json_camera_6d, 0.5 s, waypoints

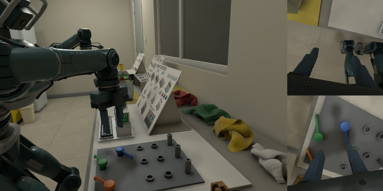R -95 97 615, 7 96 25, 67 -23 71, 44. L -321 -144 1149, 6 97 26, 19 24 -95, 65. Base. Camera 392, -5 -97 -26
{"right": {"position": [-0.095, 0.097, 0.615], "rotation": [-0.741, -0.122, 0.661, 0.668, -0.232, 0.707], "gripper": 0.044}, "left": {"position": [-0.321, -0.144, 1.149], "rotation": [0.981, -0.105, 0.166, 0.187, 0.240, -0.952], "gripper": 0.065}, "base": [0.000, 0.000, 0.000]}

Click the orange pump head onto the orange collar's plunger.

{"right": {"position": [-0.092, 0.201, 0.503], "rotation": [-0.773, -0.104, 0.626, 0.631, -0.227, 0.742], "gripper": 0.044}, "left": {"position": [-0.321, -0.144, 1.149], "rotation": [0.981, -0.104, 0.166, 0.187, 0.241, -0.952], "gripper": 0.065}, "base": [0.000, 0.000, 0.000]}
